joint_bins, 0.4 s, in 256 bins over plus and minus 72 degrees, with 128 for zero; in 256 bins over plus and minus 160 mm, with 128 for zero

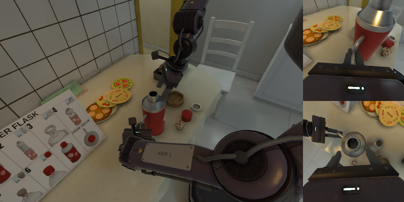R joints 90 34 -115 108 -51 -27 -40, 496 -82 258, 39 12 -91, 30 -95 0, 80. L joints 49 18 -83 37 -31 41 -156, 570 17 127, 13 -87 -47, -99 -14 0, 11. Torso joints 909. Base. Camera 415 413 689, 17 -70 -70, -98 -20 -4

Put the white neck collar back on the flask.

119 134 119 144 131 105 145 185 128 128 128 127 128 128 128 0 128 128 128 128
